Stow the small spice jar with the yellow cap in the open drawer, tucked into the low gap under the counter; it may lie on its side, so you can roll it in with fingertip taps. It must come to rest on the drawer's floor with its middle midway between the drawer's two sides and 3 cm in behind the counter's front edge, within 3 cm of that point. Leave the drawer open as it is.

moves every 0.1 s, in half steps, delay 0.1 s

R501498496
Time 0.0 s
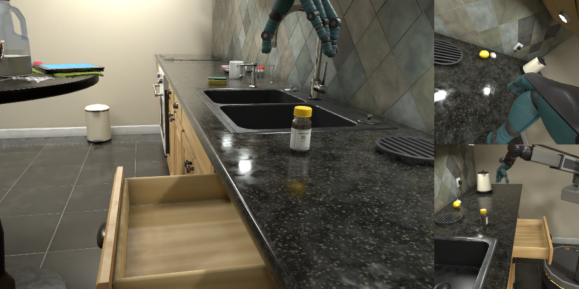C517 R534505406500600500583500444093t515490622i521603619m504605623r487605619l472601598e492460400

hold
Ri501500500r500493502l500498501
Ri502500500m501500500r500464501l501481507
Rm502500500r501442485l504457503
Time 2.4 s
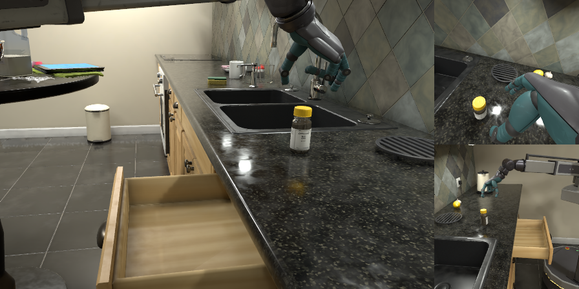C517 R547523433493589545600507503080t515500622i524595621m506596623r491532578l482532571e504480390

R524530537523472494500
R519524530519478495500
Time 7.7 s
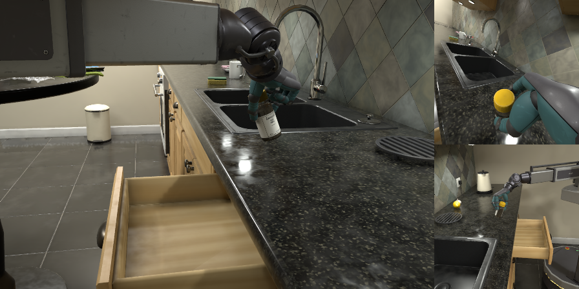C517 R525538440492591541569475568036t515516622i524565623m506568622r492528564l483531556e494500382

R440494472492472480500
R440496470492472480500
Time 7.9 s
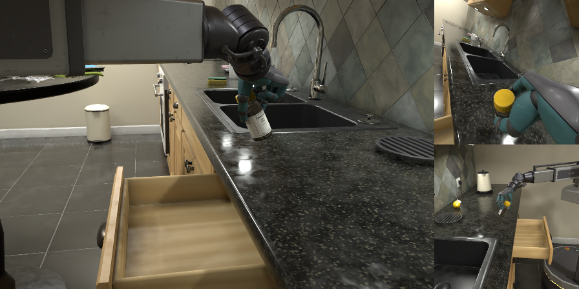C517 R518538437495592538559472576036t515516622i524565623m506568622r492528564l483531556e490499378

R440496470494472480500
R440500470494472480500
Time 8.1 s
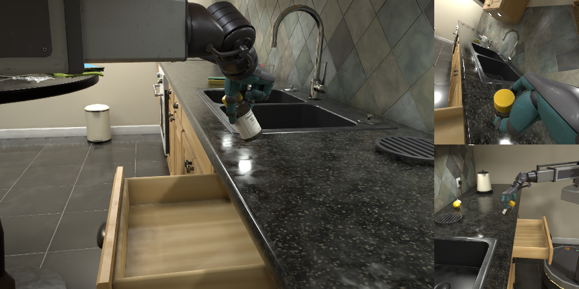C517 R512538434498594535549470582036t515516622i524565623m506568622r492528564l483531556e484498375

R441504468492472480500
R441508468492472480500
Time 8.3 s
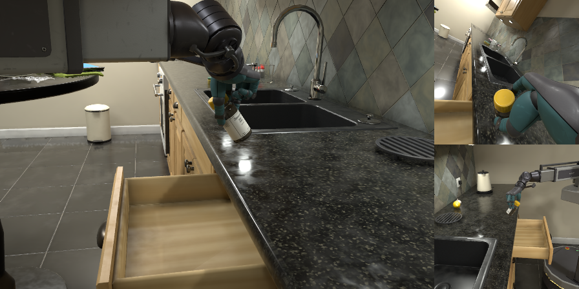C517 R505538430502595532537469588036t515516622i524565623m506568622r492528564l483531556e479498372

R442514471494472480500
R446520472494472480500
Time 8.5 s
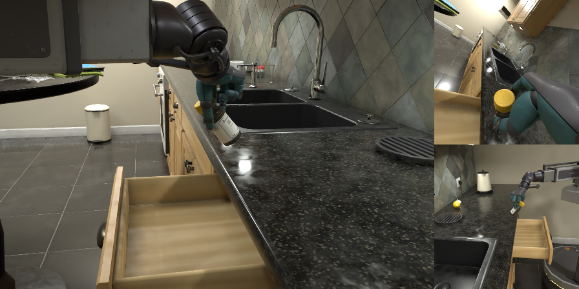C517 R499539427507595530525469592036t515516622i524565623m506568622r492528564l483531556e474499369

R448528472492472480500
R450536472492470480500
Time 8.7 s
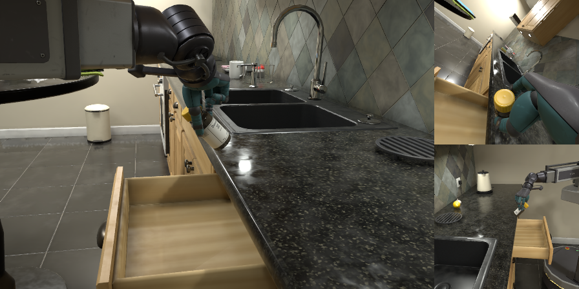C517 R493542424511595528513470595036t515516622i524565623m506568622r492528564l483531556e470500366

R452542473492472480500
R458548474493474482500
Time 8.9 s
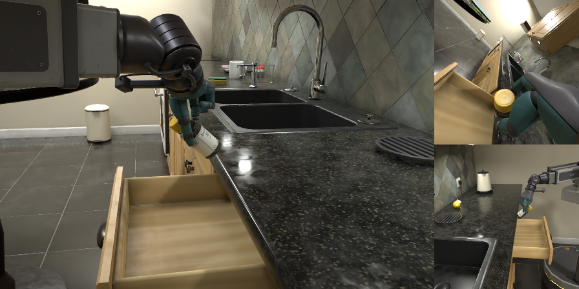C517 R487547422516595527499473596036t515516622i524565623m506568622r492528564l483531556e466503364

R466550477493474482500
R477542483494480487500
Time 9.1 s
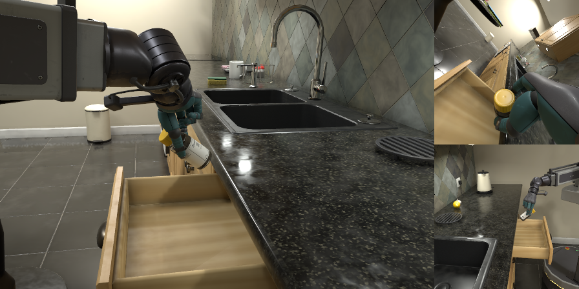C517 R483552419520594526488476596036t515516622i524565623m506568622r492528564l483531556e462506362

R486528489498488491500
R493514493
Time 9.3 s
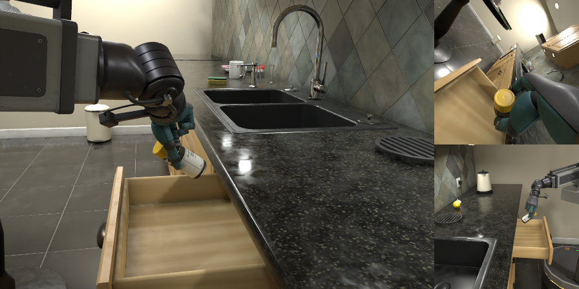C517 R481557418523594526480478596036t515516622i524565623m506568622r492528564l483531556e460511361

Rt504525493m499493498r500501498
hold
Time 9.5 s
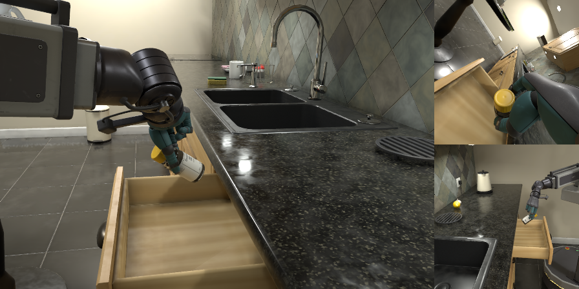C517 R480558417523594526479478595036t515516622i524565623m506568622r492528564l483531556e460512360

hold
R502512498499496496500
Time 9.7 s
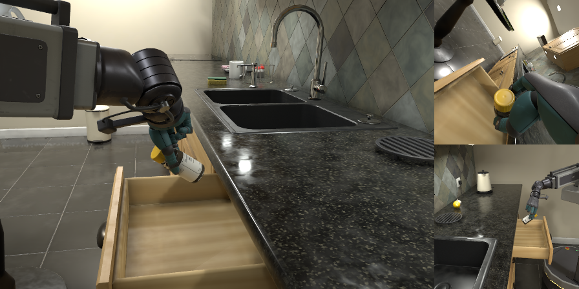C517 R480558417523594526479478595036t516516622i524565623m506568622r492529563l483531556e460512360

R507530497498492489500
R513552496499488482500
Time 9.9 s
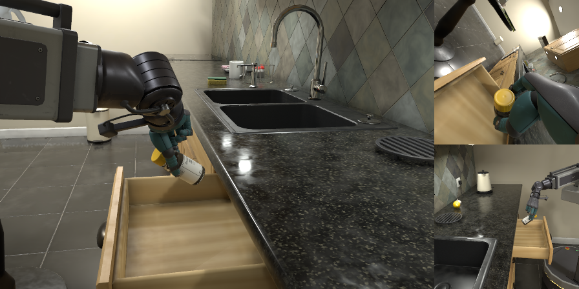C517 R481560417525593526477480595036t516516622i524565623m506568622r492529563l483531556e460512361

R517570495499486475500
R521578496498484469500
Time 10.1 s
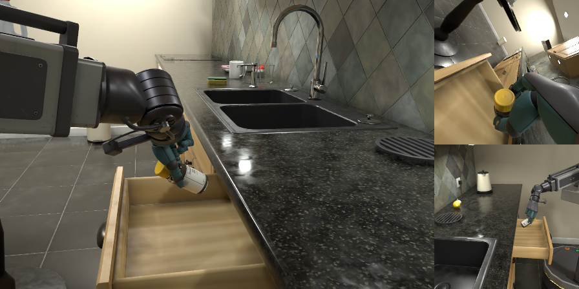C517 R483569417533590527469483594036t516516622i524565623m506568622r492529563l483531556e461521361

R523576496498484467500
R525572497500486465500t501525493m500494498l501500501
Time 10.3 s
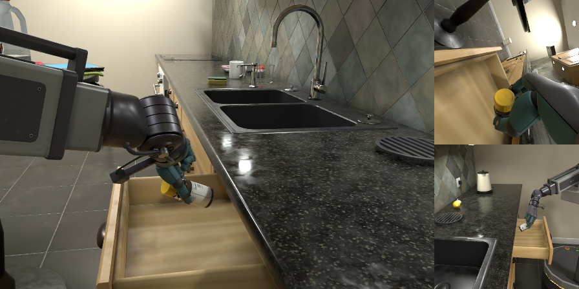C517 R485576417540587529463487592036t517516622i524565623m506568622r492529563l483531556e461524361

R529566499500488465500
R536556503503490464500
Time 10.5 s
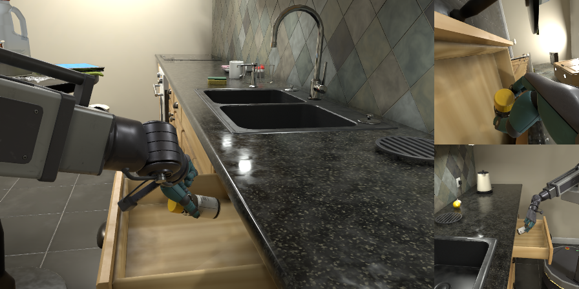C517 R489584417550581531457492590036t516516622i524565623m506568622r493529563l483531556e462532361

R544548504505492464500
R554536506504494468500
